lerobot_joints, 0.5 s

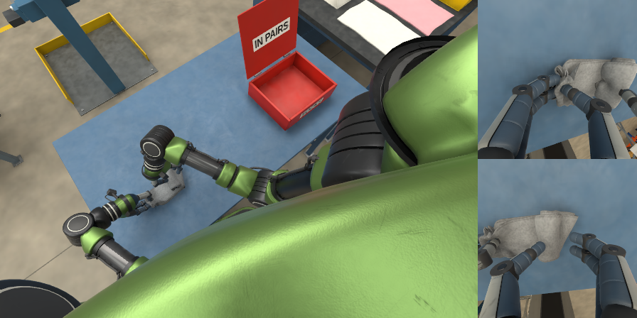R joints -40 8 98 30 -92 116, 401 96 76, 5 -11 -99, 31 -94 12, 37, tips 0 -27 145, 12 27 146, -12 26 146. L joints 31 -17 107 61 -101 84, 361 219 27, 12 -35 -93, 30 -88 37, 0, tips 0 10 145, 12 -3 147, -12 -4 146. Torso joints 673. Base. Camera 81 -24 852, 31 -17 -94, -47 -88 0
{"right_j1.pos": -39.7, "right_j2.pos": 8.1, "right_j3.pos": 97.8, "right_j4.pos": 30.2, "right_j5.pos": -91.9, "right_j6.pos": 116.0, "right_grip.pos": 29, "right_thumb_x.pos": 0.0, "right_thumb_y.pos": -27.4, "right_thumb_z.pos": 145.3, "right_index_x.pos": 11.5, "right_index_y.pos": 26.5, "right_index_z.pos": 146.1, "right_middle_x.pos": -11.5, "right_middle_y.pos": 26.3, "right_middle_z.pos": 146.3, "left_j1.pos": 30.8, "left_j2.pos": -16.8, "left_j3.pos": 106.9, "left_j4.pos": 61.5, "left_j5.pos": -100.7, "left_j6.pos": 84.2, "left_grip.pos": 0, "left_thumb_x.pos": 0.0, "left_thumb_y.pos": 10.3, "left_thumb_z.pos": 144.5, "left_index_x.pos": 11.5, "left_index_y.pos": -3.1, "left_index_z.pos": 147.0, "left_middle_x.pos": -11.5, "left_middle_y.pos": -4.0, "left_middle_z.pos": 146.4, "t1.pos": 673.2, "forward.pos": 0.0, "left.pos": 0.0, "turn_left.pos": 0.0}

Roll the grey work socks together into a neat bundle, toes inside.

{"right_j1.pos": -22.0, "right_j2.pos": 2.9, "right_j3.pos": 107.2, "right_j4.pos": 36.8, "right_j5.pos": -97.0, "right_j6.pos": 103.7, "right_grip.pos": 29, "right_thumb_x.pos": 0.0, "right_thumb_y.pos": -27.2, "right_thumb_z.pos": 145.3, "right_index_x.pos": 11.5, "right_index_y.pos": 26.4, "right_index_z.pos": 146.2, "right_middle_x.pos": -11.5, "right_middle_y.pos": 26.5, "right_middle_z.pos": 146.4, "left_j1.pos": 21.0, "left_j2.pos": -18.0, "left_j3.pos": 116.2, "left_j4.pos": 53.5, "left_j5.pos": -96.8, "left_j6.pos": 95.2, "left_grip.pos": 0, "left_thumb_x.pos": 0.0, "left_thumb_y.pos": -20.7, "left_thumb_z.pos": 125.6, "left_index_x.pos": 11.5, "left_index_y.pos": 22.8, "left_index_z.pos": 131.6, "left_middle_x.pos": -11.5, "left_middle_y.pos": 20.3, "left_middle_z.pos": 132.1, "t1.pos": 673.3, "forward.pos": -0.1, "left.pos": 0.0, "turn_left.pos": 0.0}
